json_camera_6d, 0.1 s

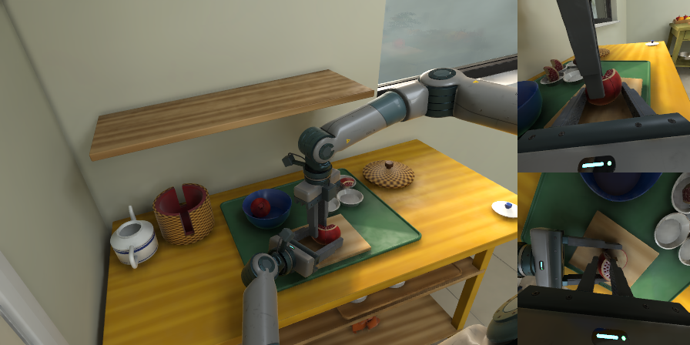R 161 154 893, 10 84 53, 72 -43 54, 26. L 189 177 921, 72 -20 66, 69 33 -65, 77. Base. Camera 697, -10 -84 -53
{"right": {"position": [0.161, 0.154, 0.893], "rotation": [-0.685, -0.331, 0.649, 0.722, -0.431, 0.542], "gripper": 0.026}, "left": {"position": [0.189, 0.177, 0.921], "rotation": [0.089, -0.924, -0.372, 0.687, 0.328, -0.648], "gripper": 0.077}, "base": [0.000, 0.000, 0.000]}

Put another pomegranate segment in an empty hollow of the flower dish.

{"right": {"position": [0.161, 0.155, 0.894], "rotation": [-0.685, -0.330, 0.650, 0.722, -0.432, 0.541], "gripper": 0.019}, "left": {"position": [0.188, 0.178, 0.922], "rotation": [0.093, -0.924, -0.370, 0.687, 0.328, -0.649], "gripper": 0.071}, "base": [0.000, 0.000, 0.000]}
